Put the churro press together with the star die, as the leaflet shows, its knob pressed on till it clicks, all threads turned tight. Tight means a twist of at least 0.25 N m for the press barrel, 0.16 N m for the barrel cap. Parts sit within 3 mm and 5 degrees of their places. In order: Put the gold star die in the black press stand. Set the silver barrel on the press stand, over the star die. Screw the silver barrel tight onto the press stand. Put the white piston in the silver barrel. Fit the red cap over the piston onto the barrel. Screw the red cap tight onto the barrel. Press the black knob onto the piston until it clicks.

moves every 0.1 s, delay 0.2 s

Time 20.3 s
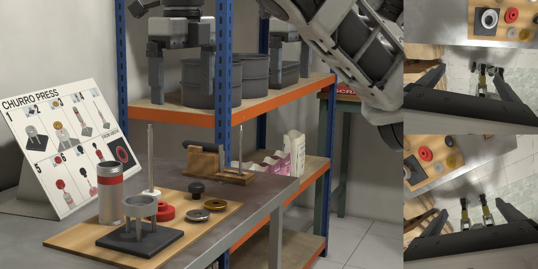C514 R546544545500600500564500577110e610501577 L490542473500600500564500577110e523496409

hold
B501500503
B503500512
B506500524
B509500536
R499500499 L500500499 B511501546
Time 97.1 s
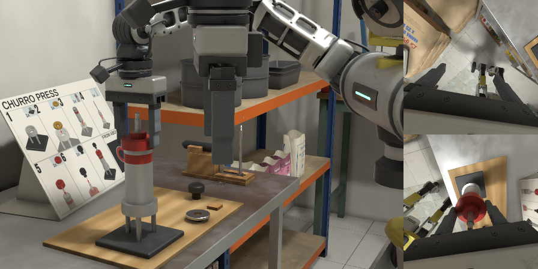C514 R467570508501600499412502548065e519501555 L502542394500600500495500600110e569496369

R501500500500498500500
R501500499500480500500
R500500499500456500500
R500500500500443500500
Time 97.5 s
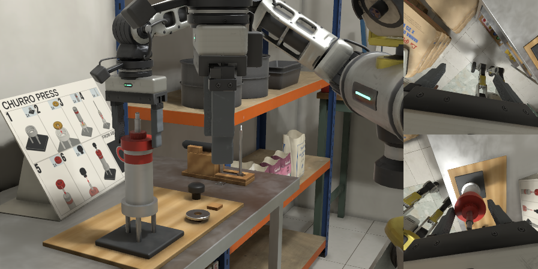C514 R467570508501600499412502547075e519501556 L502542394500600500495500600110e569496369

R500500501500441501500
R500500501500441501500e497507504
R500500500500440500500
R499500500500440500500
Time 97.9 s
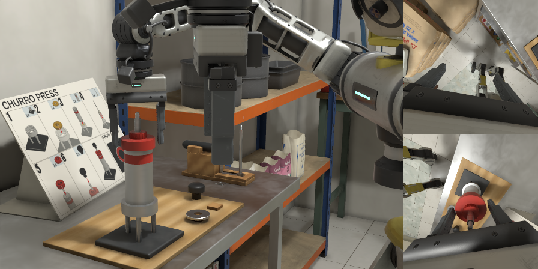C514 R467570508501600500404501473075e518505558 L502542394500600500495500600110e569496369

R499500500500440500500
R500500500500440500500
R500500500500440500500
R500501500500441500500e498506503
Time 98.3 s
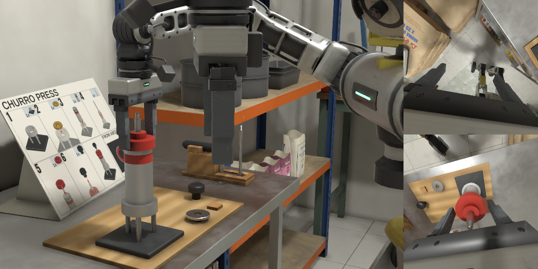C514 R467570508501600501461501408075e516509560 L502542394500600500495500600110e569496369

R500501500500441500500
R500500499500440500500
R500500500500440500500
R500500500500440500500
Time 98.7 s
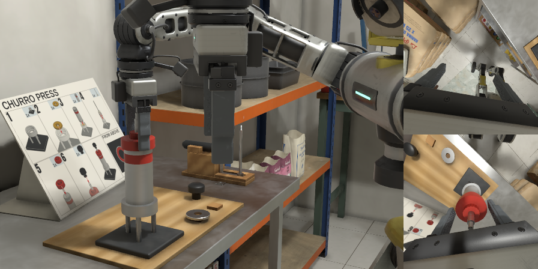C514 R467570508500600501547501412075e515513561 L502542394500600500495500600110e569496369

R500500500500440500500e499506503
R500500500500440500500
R500500500500440500500
R500500500500441500500
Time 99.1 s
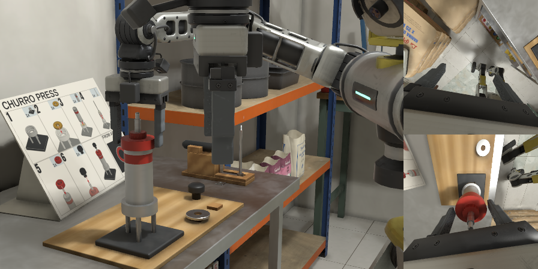C514 R467570508499600501598501482075e514516563 L502542394500600500495500600110e569496369

R500500499500442500500e499504501
R500500500500460500500
R500500500500484500500
hold
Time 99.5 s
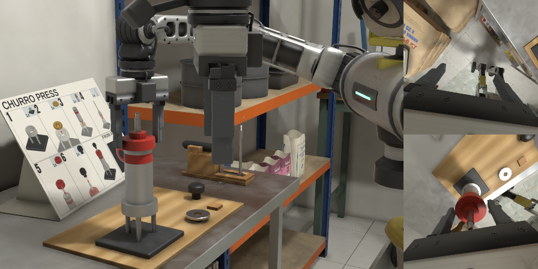C514 R467570508499600499570501571075e513519564 L502542394500600500495500600110e569496369

hold
R500500500500500500460
R500500500500500500460
R500500500500500500460
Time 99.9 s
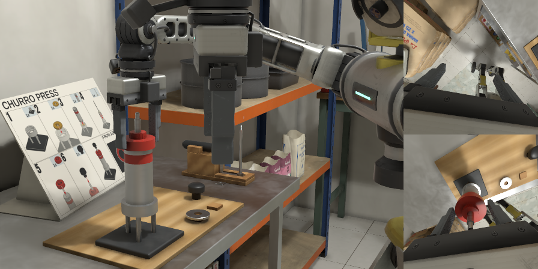C514 R467570508499600499566501575075e513520564 L502542394500600500495500600110e569496369

R500500500500500500490
R500500500500509500490
R500500500500531500490
R500500500500549500500
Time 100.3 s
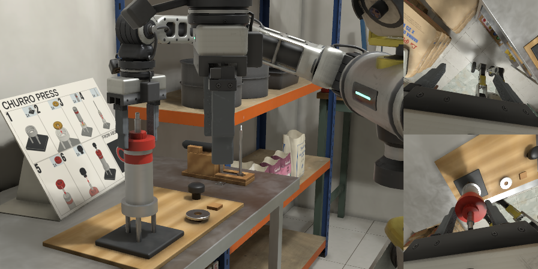C514 R467570508499600499567502575065e513520564 L502542394500600500495500600110e569496369

R500500500500555500500
R500500500500556500500e502493498
R500500500500557500500
R500500500500557500500
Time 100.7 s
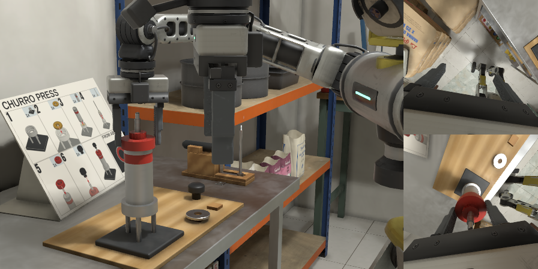C514 R467570508498600500600502503065e514517563 L502542394500600500495500600110e569496369

R500500500500556500500e503491497
R500500501500556500500
R500500501500557500500
R500500501500557500500
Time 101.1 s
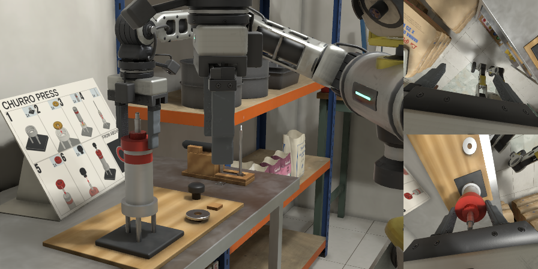C514 R467570508499600501576501434065e515515562 L502542394500600500495500600110e569496369

R500500501500556500500
R500500501500556500500e503490496
R500500501500557500500
R500500501500557500500
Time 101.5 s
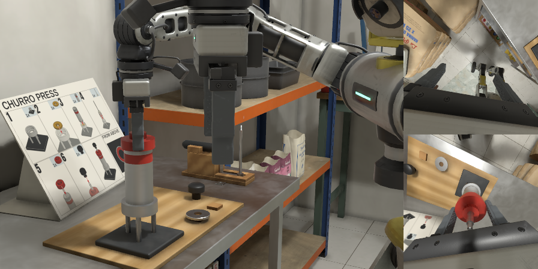C514 R467570508501600501490501400065e516511560 L502542394500600500495500600110e569496369

R500500501500556500500
R500500501500556500500
R500500501500556500500e504489495
R500500501500552500500
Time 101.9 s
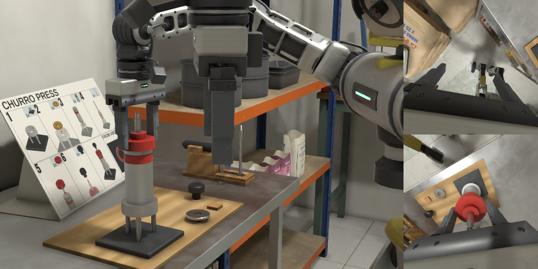C514 R467570508501600501426501433065e516508559 L502542394500600500495500600110e569496369

R500500501500541500500
R500500501501529500500
R500500501501518500500
R500500501500511500500
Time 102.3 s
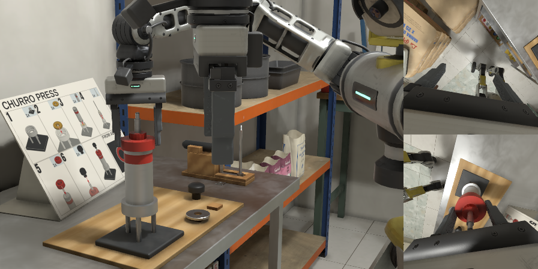C514 R467570508501600500400501495065e518504557 L502542394500600500495500600110e569496369

hold
hold
hold
R500499501500503500513
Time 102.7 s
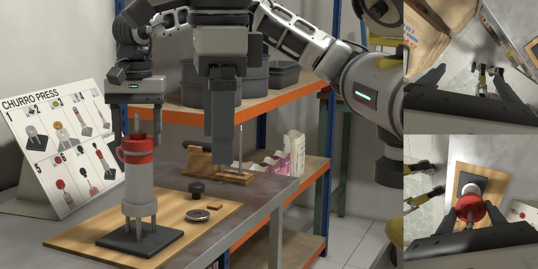C514 R467570508501600499400501506065e518504557 L502542394500600500495500600110e569496369

hold
hold
hold
hold
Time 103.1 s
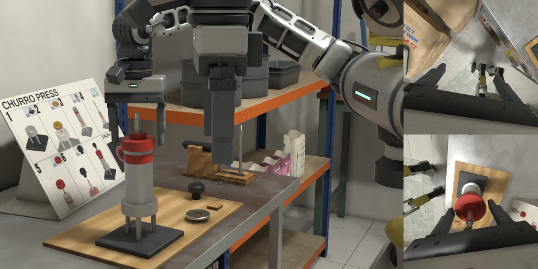C514 R467570508501600499400501508078e518504557 L502542394500600500495500600110e569496369

hold
R501483500
R502468503
R509474520
R517493538
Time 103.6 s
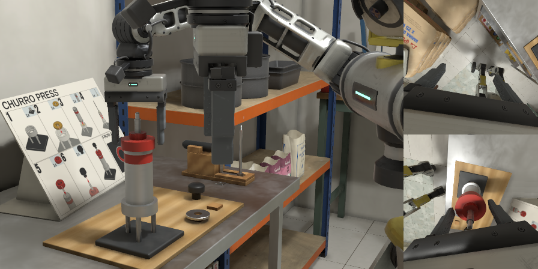C514 R467568508502600500400502509078e519503557 L502542394500600500495500600110e569496369

R520514547
R521528547e517516546
R520535546e517525547
R520536546e518531545
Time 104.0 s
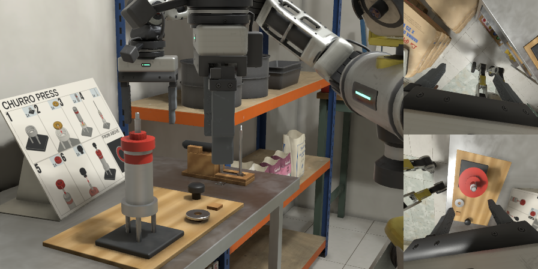C514 R474563522501600499400501509078e526501570 L502542394500600500495500600110e569496369

R521536546e521536544
R521535546e524536539
R520535546e528537535
R520536545e531537531
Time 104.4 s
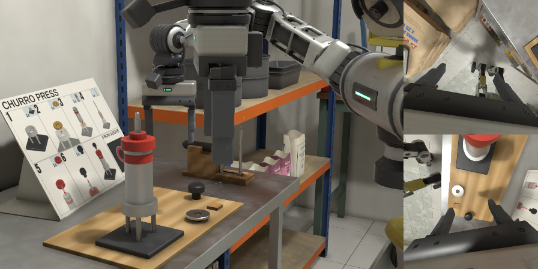C514 R483579542501600499400501509078e535514590 L502542394500600500495500600110e569496369

R520536544e533534526
R518535541e530528519
R513531529
R507525516
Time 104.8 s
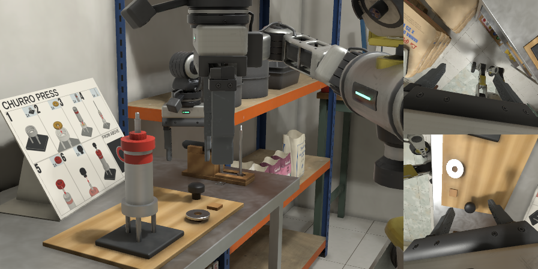C514 R492594561501600499400501509078e549529604 L502542394500600500495500600110e569496369

R503514506501500500500
hold
R500500500
hold
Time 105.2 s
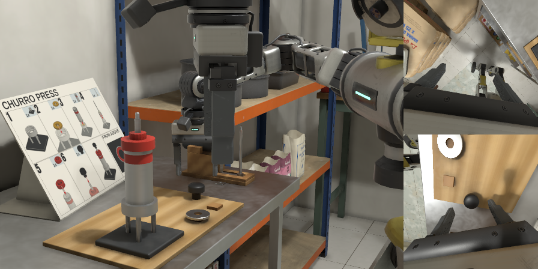C514 R495605570501600500400501509078e555535607 L502542394500600500495500600110e569496369

hold
R499512500500500500485
R499524500
R499526500e495508499
R500520500e496508499
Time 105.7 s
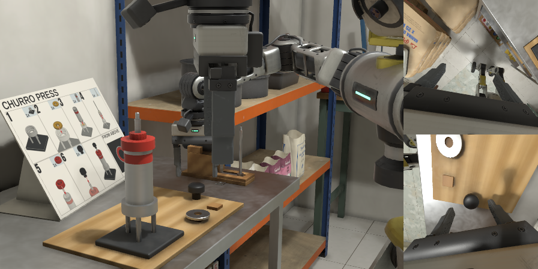C514 R495607570501600500400501509066e554535607 L502542394500600500495500600110e569496369

R500511500e500506501
hold
hold
hold
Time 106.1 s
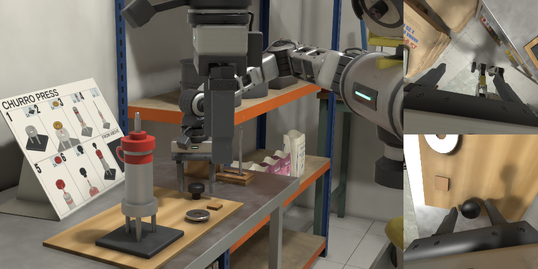C514 R495616570501600500400501509063e552538607 L502542394500600500495500600110e569496369

hold
R500500500500500500460
R500500500500500500460
R500500500500500500460
R500500500500500500490
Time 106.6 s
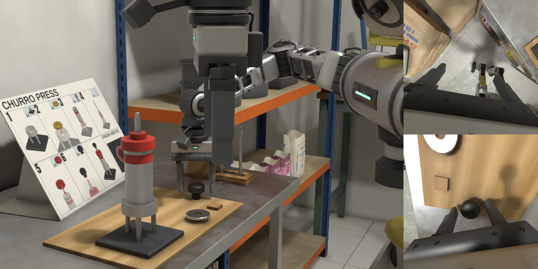C514 R495616570501600500400501509057e553539607 L502542394500600500495500600110e569496369

R500500499500500500490
R500500499500500500490
R500500500
hold
hold
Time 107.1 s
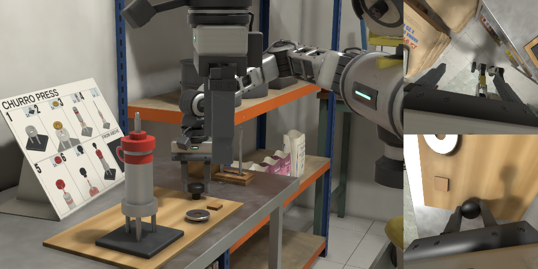C514 R495616570501600500400501509040e552539607 L502542394500600500495500600110e569496369

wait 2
R497484493
R494467485
R488456474
R484453465
R483452460e470476481
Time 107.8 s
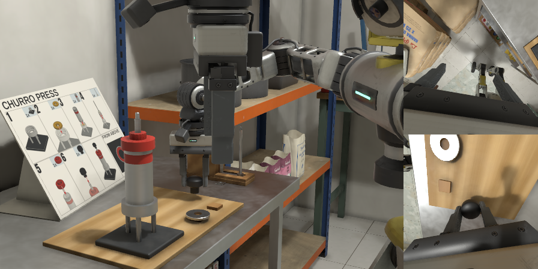C514 R494609567501600500400501509040e551537606 L502542394500600500495500600110e569496369

R482453459e469475477
R482453459e470475474
R482453459e472475471
R482453460e474474468
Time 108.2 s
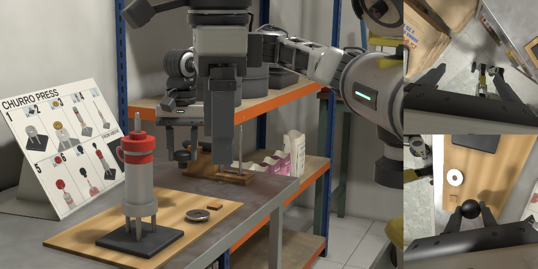C514 R486588551501600500400501509040e539528598 L502542394500600500495500600110e569496369

R482454460
R482453459
R482453459
R482454459
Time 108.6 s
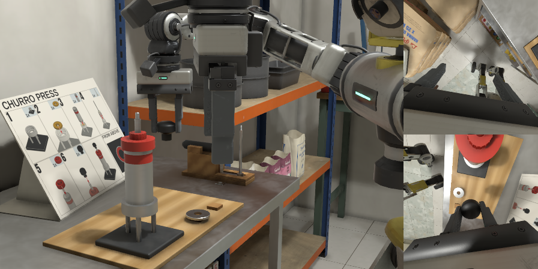C514 R479568533502600500400502509040e528517585 L502542394500600500495500600110e569496369

R482458460
R485474465
R488492473
R493504486
